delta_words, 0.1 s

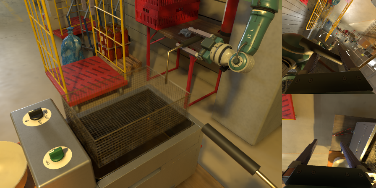R -251 315 1092, 0 100 0, 58 0 -81, 80. L 157 325 770, -59 0 81, -62 63 -46, 60. Camera 766, -1 60 80, 100 1 0

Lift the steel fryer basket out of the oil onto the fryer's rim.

R right 0 L left 9 up 2 away 10 tipnear 2 ccw 3 tipleft 3 close 6
